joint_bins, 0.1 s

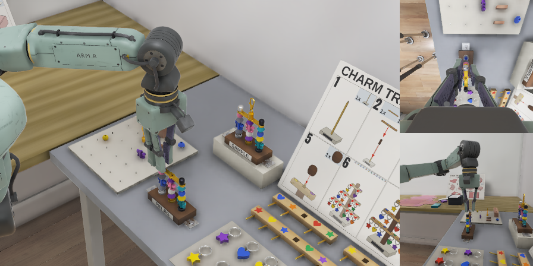R joints -54 97 78 122 -102 -96 -144, 624 -53 112, 0 0 -100, 96 -26 0, 15. Torso joints 621. Base. Camera -168 -657 935, 67 43 -61, 56 -83 2

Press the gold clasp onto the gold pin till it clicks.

128 130 124 125 125 125 130 32 128 128 128 128
